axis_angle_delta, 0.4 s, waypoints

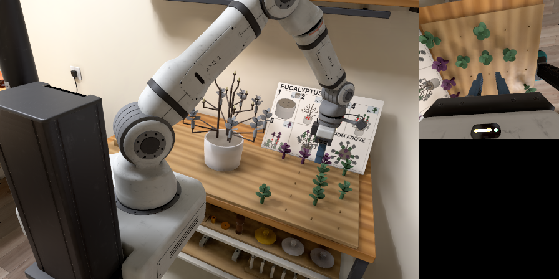R 499 -359 1000, 0 -1 -100, -100 5 0, 29. Base. Camera -368 -353 1466, 80 36 -48, 44 -90 5

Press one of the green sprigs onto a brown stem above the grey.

position: 0.7 -2.3 -4.1; rotation: -0.13 0.03 0.99 2.7
base: 0.0 0.0 0.0
